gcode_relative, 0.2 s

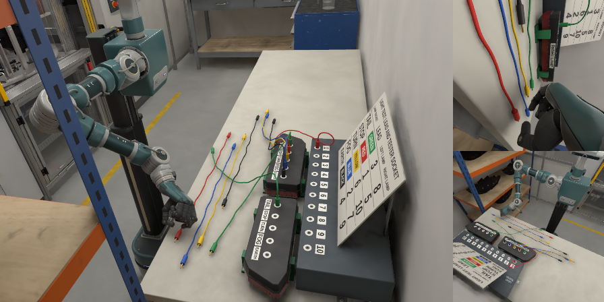R 363 -543 32, -1 -75 -66, 100 -2 1, 11, tips 18 28 107, 17 65 108, 7 44 74, -10 40 66, -21 39 60. Base. Camera 776 -1198 788, -28 79 -55, 96 27 -10

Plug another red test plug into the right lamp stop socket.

G91 G1 X-1.2 Y-3.5 Z-13.5 A0.0 B0.0 C0.0 S8.5
M100 (thumb) -0.5 2.9 -1.0
M100 (index) 0.5 -2.0 -0.9
M100 (ring) 0.0 0.5 -0.9
